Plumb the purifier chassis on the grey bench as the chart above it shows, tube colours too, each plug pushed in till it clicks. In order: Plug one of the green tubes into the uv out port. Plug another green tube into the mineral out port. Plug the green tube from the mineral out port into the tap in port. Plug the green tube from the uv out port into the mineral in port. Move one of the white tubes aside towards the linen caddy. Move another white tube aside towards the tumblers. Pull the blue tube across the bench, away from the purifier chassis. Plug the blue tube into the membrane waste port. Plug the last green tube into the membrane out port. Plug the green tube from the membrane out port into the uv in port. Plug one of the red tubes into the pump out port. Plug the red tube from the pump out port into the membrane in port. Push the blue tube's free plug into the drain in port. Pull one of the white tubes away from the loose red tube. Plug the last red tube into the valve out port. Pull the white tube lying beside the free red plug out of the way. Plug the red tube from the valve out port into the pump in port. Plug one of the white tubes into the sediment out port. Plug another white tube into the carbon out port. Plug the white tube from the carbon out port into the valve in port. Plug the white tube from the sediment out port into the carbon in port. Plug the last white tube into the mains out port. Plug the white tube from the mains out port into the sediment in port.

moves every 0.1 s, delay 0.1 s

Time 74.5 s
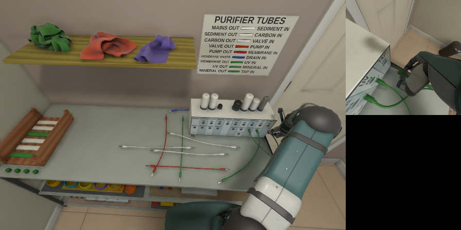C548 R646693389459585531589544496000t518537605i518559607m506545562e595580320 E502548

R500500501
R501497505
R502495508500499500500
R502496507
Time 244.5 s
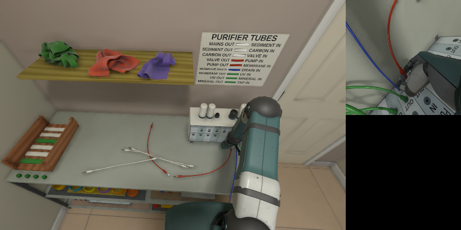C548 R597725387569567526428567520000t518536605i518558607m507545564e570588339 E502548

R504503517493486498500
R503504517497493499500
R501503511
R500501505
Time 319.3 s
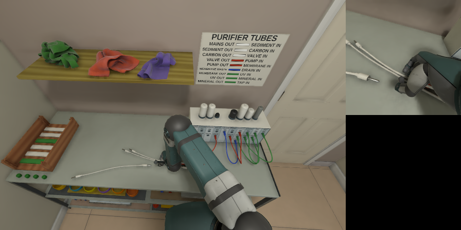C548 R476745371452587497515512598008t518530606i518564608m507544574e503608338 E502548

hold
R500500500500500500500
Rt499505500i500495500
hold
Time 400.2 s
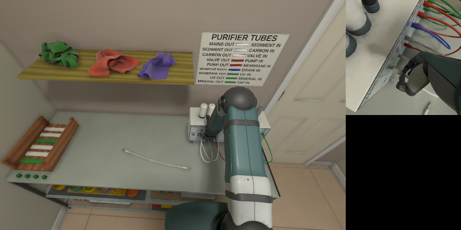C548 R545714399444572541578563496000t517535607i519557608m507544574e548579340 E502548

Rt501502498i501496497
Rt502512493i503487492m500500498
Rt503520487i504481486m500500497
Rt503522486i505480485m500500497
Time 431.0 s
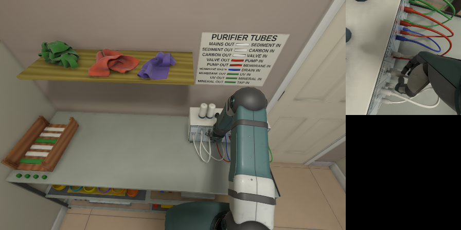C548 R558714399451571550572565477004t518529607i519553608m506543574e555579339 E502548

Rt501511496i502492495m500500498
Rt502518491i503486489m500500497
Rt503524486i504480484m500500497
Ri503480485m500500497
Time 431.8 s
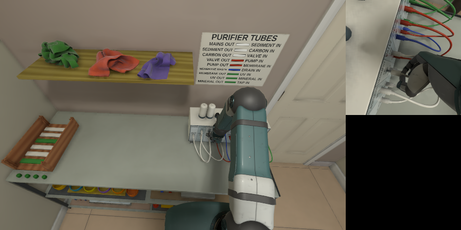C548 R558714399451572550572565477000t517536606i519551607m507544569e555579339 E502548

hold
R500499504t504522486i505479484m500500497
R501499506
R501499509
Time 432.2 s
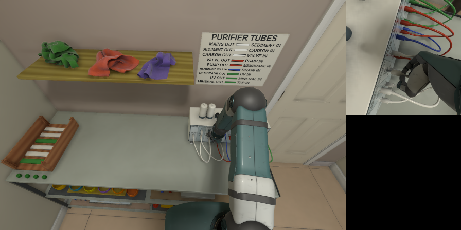C548 R557714399451572549572565477000t517536606i519551607m507544566e555579339 E502548

R501499511m500501498
R500499512
R500498513
R500498516
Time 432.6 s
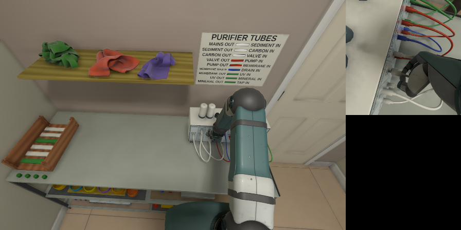C548 R558714401451572549572565476000t516536606i519552607m507545563e555580340 E502548

R501498515
R501498514
R502497514t505518490i505478482
hold
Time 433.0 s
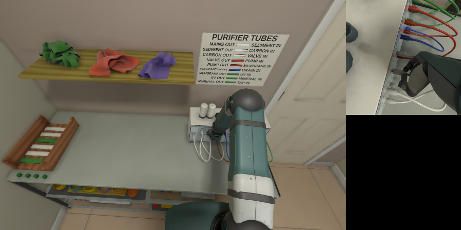C548 R558715403451572549572565476000t515540603i519552608m507545563e555581341 E502548

hold
R502496512
R503496512
R502496512501500500500
R502496513499503501500
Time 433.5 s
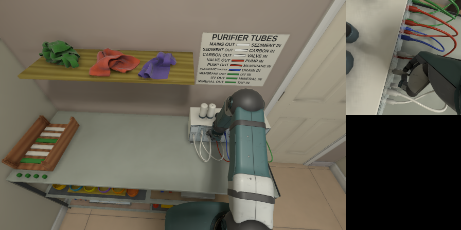C548 R558715403451572549572565476000t515539603i519551609m507545563e555581341 E502548

R502496514498506502500
R502496513499505502500
hold
R503496511501500500500
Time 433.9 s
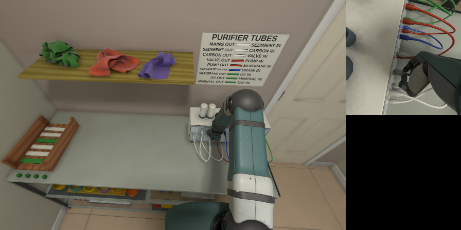C548 R558715404453572551568566469000t514539603i519551609m507545563e555582341 E502548

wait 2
R502496506t505512494i504486488m500500502
R503494501501500500500t504500501i501501496m500497504
R507485493501501500500t503492503i499512499m500499509
R510473484500502500500t503490503i498513498m500499509
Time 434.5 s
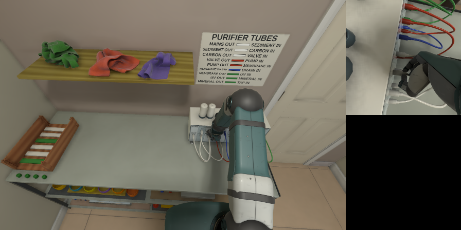C548 R558714403453572551568567469000t515539604i519553609m507544565e555581340 E502548

R508462471500502500500t503489503i498511498m500501507
R503458461t501494501i499509499m500500503
R497458457499501500500t499487500i498517499
R492460457t498487502i498514503
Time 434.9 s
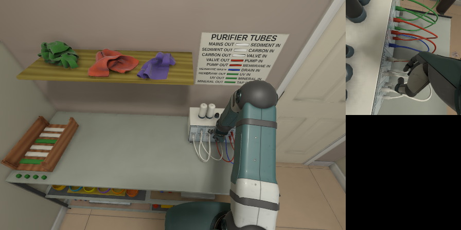C548 R560701393455571553567567468012t518528607i517567607m507543574e555566332 E502548

R491464460i498510504
R492469464500499500500t498493502i499503503
R494476472i500500501
R496483480
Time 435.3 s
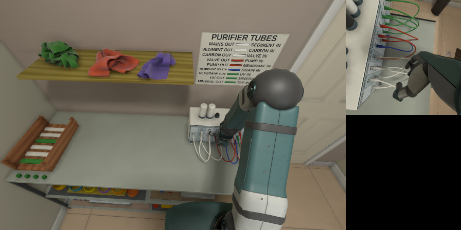C548 R557686376455571554567567468032t516515609i515581610m507543574e553550318 E502548

R497492490
R498498496
R499500500
hold
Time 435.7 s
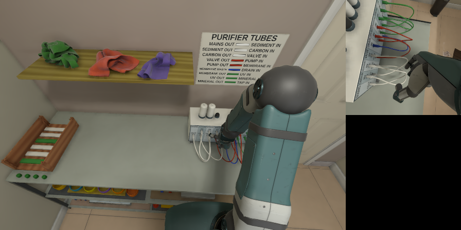C548 R556681371454571553567567468034t515513609i515581610m507543574e551545312 E502548

hold
hold
hold
hold
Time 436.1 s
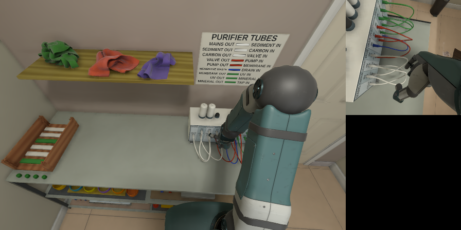C548 R556681371454571553567567468034t515513609i515581610m507543574e551545312 E502548

hold
hold
hold
hold
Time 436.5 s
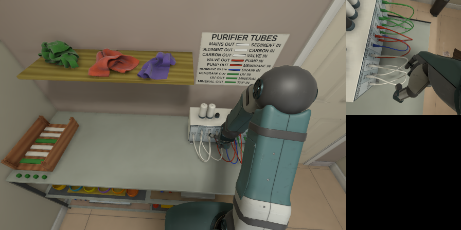C548 R556681371454571553567567468034t515513609i515581610m507543574e551545312 E502548

done
